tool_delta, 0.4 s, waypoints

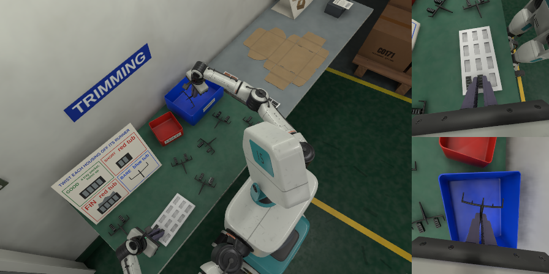R -114 1227 923, -17 97 18, -58 -25 78, 6. L -266 1311 208, 27 88 38, 81 0 -58, 13. Base. Camera 2141, -4 88 47, 100 4 0

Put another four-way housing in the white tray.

R500484563500500500495 L498500503500500500487 B500500500
